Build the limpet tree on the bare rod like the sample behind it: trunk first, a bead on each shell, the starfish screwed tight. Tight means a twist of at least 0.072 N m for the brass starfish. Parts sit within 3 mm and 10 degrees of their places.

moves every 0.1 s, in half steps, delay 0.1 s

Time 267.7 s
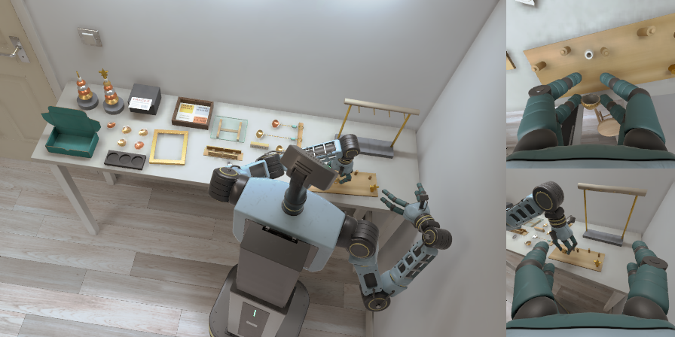C557 R656833442478534591597500524112t519434631i519566631m481566631r481434631e633877365 L614885488500600499596500472024t519520631i519480631m481479631r481521631e542853477

L497548495489500502500m500508498e496504501
L496534499m500509498
Lr500491498
hold
Lm500509497r500491497
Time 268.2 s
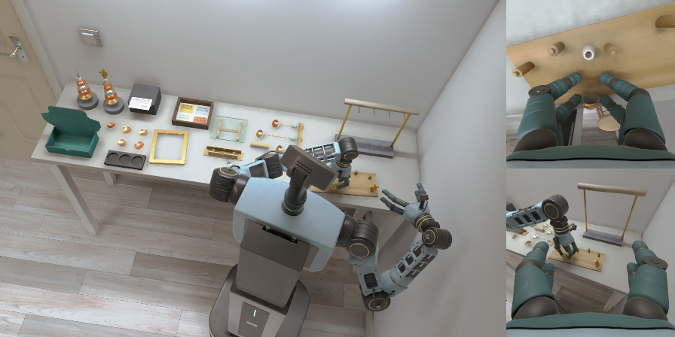C557 R656833442478534591597500524112t519434631i519566631m481566631r481434631e633877365 L613892487498600493596500472024t519520631i519480631m481479632r481521631e541854478

hold
Lr500490497
Lm500510497
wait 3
Lr500489497
L498498498500500498500
L498498498501500496500m500511497
hold
L496500499503500496500
L496500499505500497500r500489497
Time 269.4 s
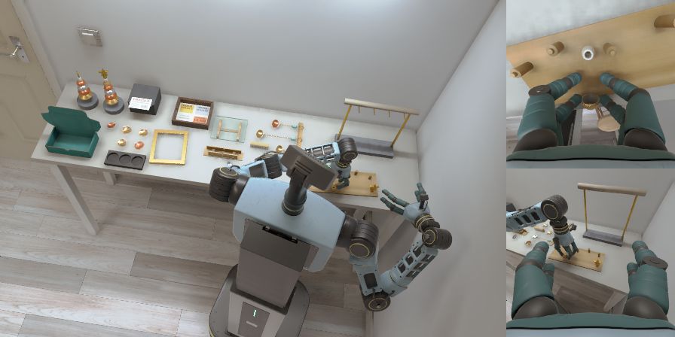C557 R656833442478534591597500524112t519434631i519566631m481566631r481434631e633877365 L614893487500600494596498472024t519520631i519480631m481479631r481521631e540855478

L496500497505500495500
L496500497505500497500r500488497
L496500497506500499500
L498500500506500501500m500512497
L498502500505500503500m500512496r500488496
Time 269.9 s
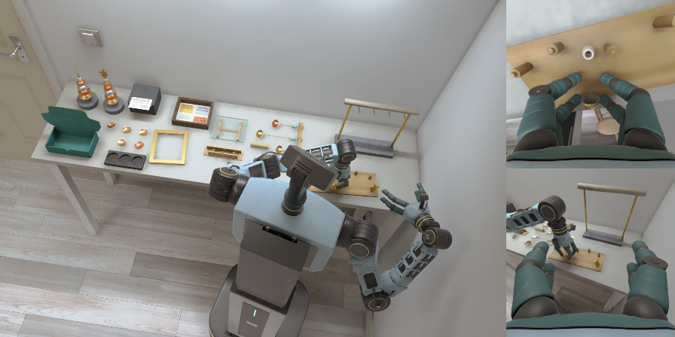C557 R656833442478534591597500524112t519434631i519566631m481566631r481434631e633877365 L613893487501600497596498472024t519520631i519480631m481479631r481521631e539856478

L498502498505500505500
L498502498503500505500
L498502498499500504500m500513496
L498502500497500505500
L498502500495500503500
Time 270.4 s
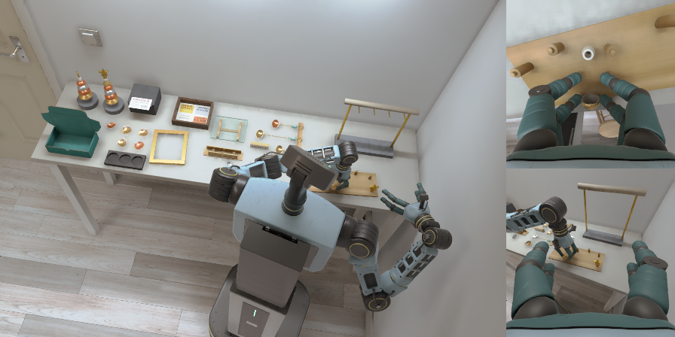C557 R656833442478534591597500524112t519434631i519566631m481566631r481434631e633877365 L614894487498600499596502472024t519520631i519480631m481479631r481521631e540855477

L498502500495500503500r500487496
L498502500494500501500
L498502500494500499500
L498502500494500499500
Lm500514496
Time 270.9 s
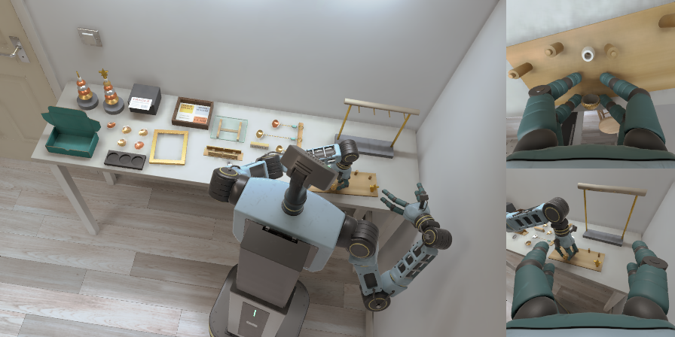C557 R656833442478534591597500524112t519434631i519566631m481566631r481434631e633877365 L614894487497600495596502472024t519520631i519480631m481479631r481521631e541854477

L496500499496500497500
L496500499r500487495
L498500502m500514495
L497502504
L499502506
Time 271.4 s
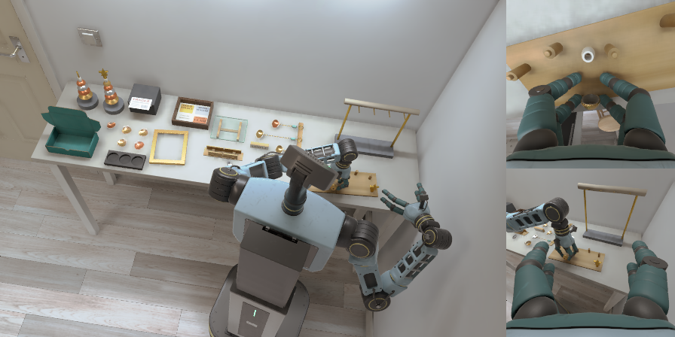C557 R656833442478534591597500524112t519434631i519566631m481566631r481434631e633877365 L614895487498600493596500472024t519520631i519480631m481479631r481521631e541854477

L499504506
L500504508r500486495
L501504506
hold
Lr500486496
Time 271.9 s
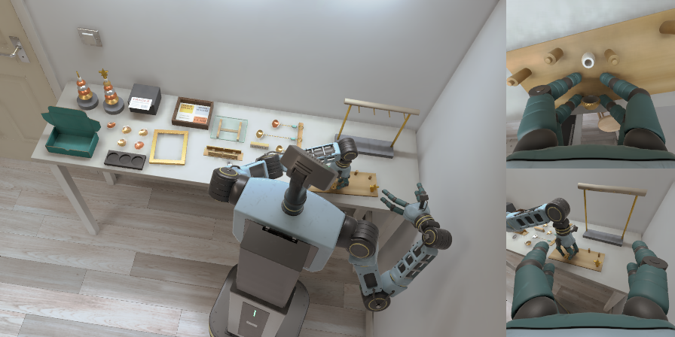C557 R656833442478534591597500524112t519434631i519566631m481566631r481434631e633877365 L614895488498600493596500472024t519520631i519480631m481480631r481520631e541854477

L498502502m500514495
hold
hold
hold
L500502500500510500500m500514496r500485496
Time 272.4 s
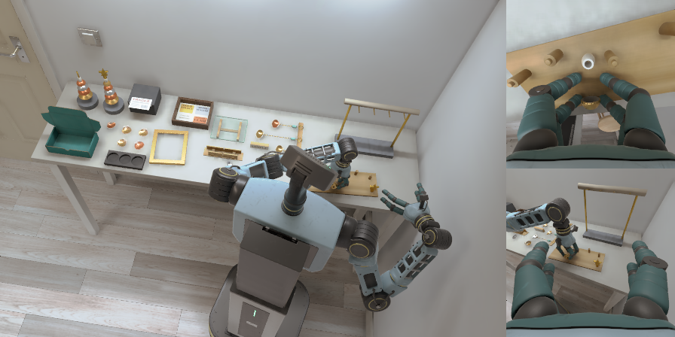C557 R656833442478534591597500524112t519434631i519566631m481566631r481434631e633877365 L614895488498600493596500472024t519520631i519480631m481480631r481521631e541854477

L502502498500520500500
L505502497500534498500
L505502497500544498500e504482511
L505502495500550498500
L505502497500552498500e503476515
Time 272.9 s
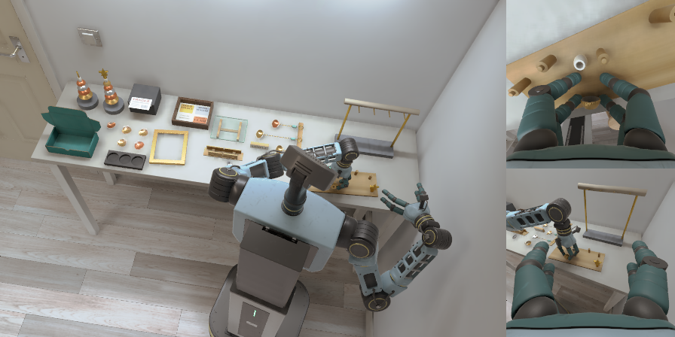C557 R656833442478534591597500524112t519434631i519566631m481566631r481434631e633877365 L615895488497600494588499453025t519520631i519479631m481480631r481520631e542852478

L505502495500554498500i500501500r500485495
L505502493498554498500e501474516
L504502493498554498500e501476515
L504502493498554498500i500502500
L504502493498554498500
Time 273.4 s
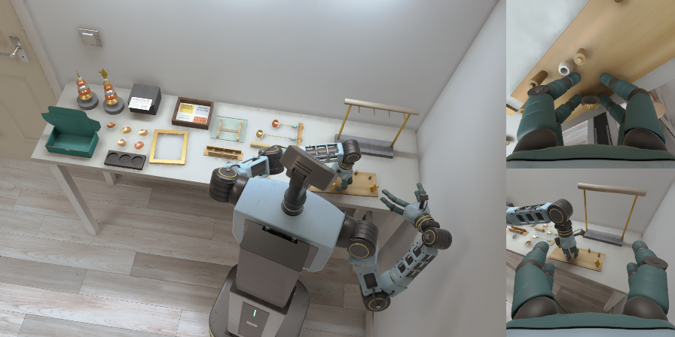C557 R656833442478534591597500524112t519434631i519566631m481566631r481434631e633877365 L616895487497600495569499427025t519520631i519479631m481480631r481520631e542848480

L504502493499554496500
L502502490498554498500i500502500
L502502490498554498500
L500502490498554498500
L500502490498554498500
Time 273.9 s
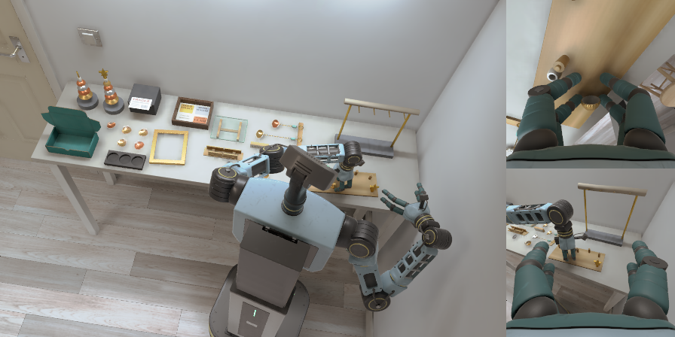C557 R656833442478534591597500524112t519434631i519566631m481566631r481434631e633877365 L617895486496600496539498408024t519520631i519480631m481480631r481520631e543846481

L500500490498554498500
L500500490498554498500
L500500490500554498500
L498500489500556498500
L496500489500554498500
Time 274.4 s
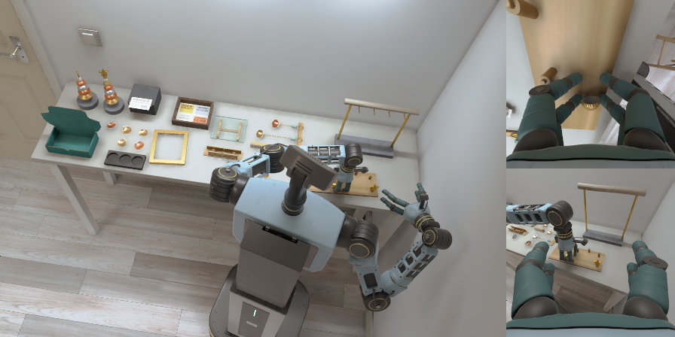C557 R656833442478534591597500524112t519434631i519566631m481566631r481434631e633877365 L618895484497600497504497400023t519520631i519481631m481480631r481520631e543845481

L496500489498554498500r500485494
L496500491498554498500i500499500
L496500491498554500500e499490506
L494500491500552500500
L494500491500552498500m500515495
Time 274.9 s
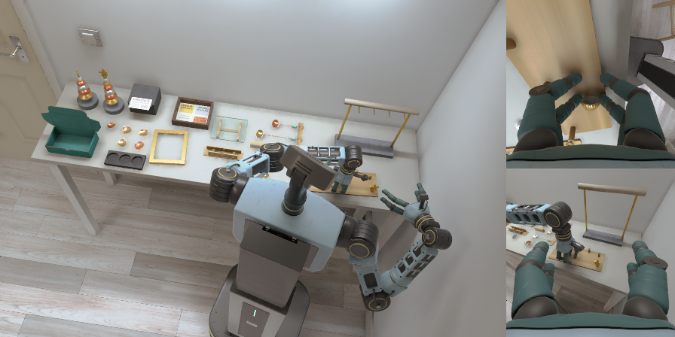C557 R656833442478534591597500524112t519434631i519566631m481566631r481434631e633877365 L617895483497600498468497405024t519520631i519480631m481480631r481520631e543845482

L494500491500552498500
L493500493498554498500
L491500492498554498500
L491500492498554500500
L491500492500552500500r500487496
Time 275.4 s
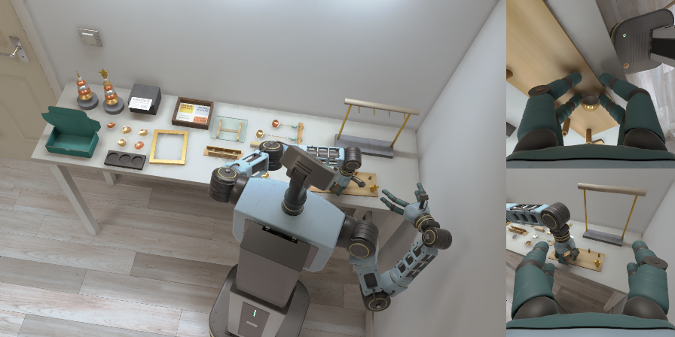C557 R656833442478534591597500524112t519434631i519566631m481566631r481434631e633877365 L617895481497600499436497423024t519520631i519480631m481480631r481519630e542844484

L491500492500552500500
L491500494500552498500
L491500494498552498500
L489498494498554500500
L489498496500554500500
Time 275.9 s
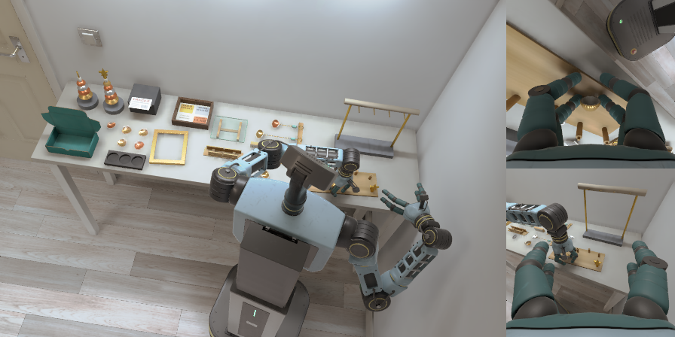C557 R656833442478534591597500524112t519434631i519566631m481566631r481434631e633877365 L615895480498600499412498453024t519520631i519480631m481480631r481519631e540844485

L489498496500554500500r500487497
L489498496500552500500e494490509
L488500498500552500500m500514496e492488511
L488500498498552498500r500487496
L488500498498552498500
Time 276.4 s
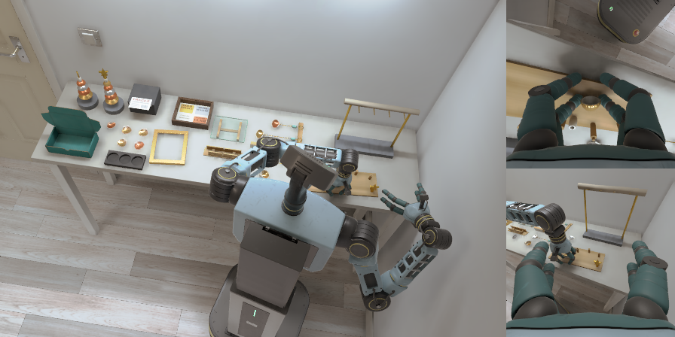C557 R656833442478534591597500524112t519434631i519566631m481566631r481434631e633877365 L614895479498600500401498484024t519520631i519480631m481481631r481520632e539842487

L490498500498552500500
L490498500500554500500m500513495r500488496
L490500500500554500500
L490500500500554498500
L489500502498552498500
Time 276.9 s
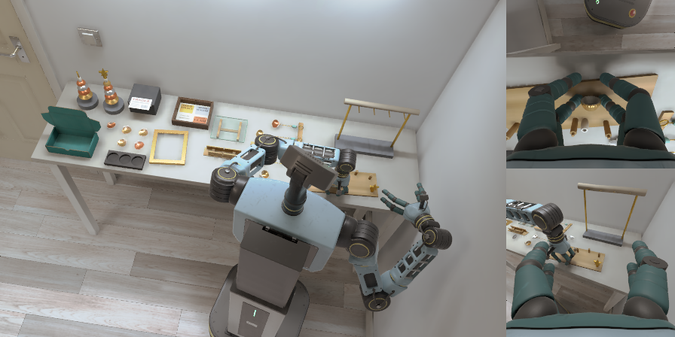C557 R656833442478534591597500524112t519434631i519566631m481566631r481434631e633877365 L612896480499600500403499523024t519520631i519480631m481481631r481520632e536841489

L489498502498552498500r500488495
L489498502500550500500m500512496
L491498502500536500500
L494498501500522500500
hold
